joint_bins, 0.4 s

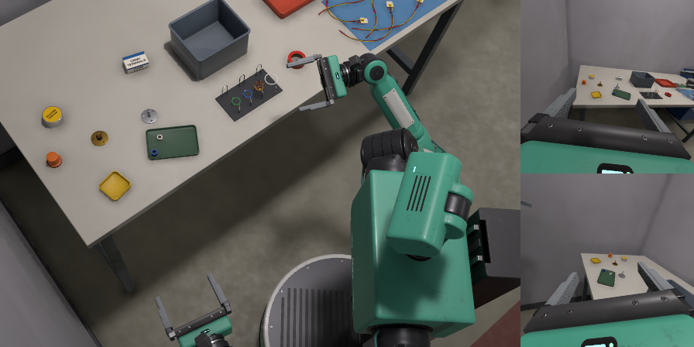R joints -35 16 78 141 113 -65 119, 285 -474 256, 95 31 -7, 32 -87 38, 109. L joints 32 36 -17 131 -106 54 -6, 524 96 307, 47 -87 -14, -88 -48 -1, 110. Torso joints 634. Camera 450 397 1596, -5 -42 -91, -100 -4 8

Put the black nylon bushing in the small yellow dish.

128 153 91 131 78 152 165 92 128 128 128 128 128 128 128 255 128
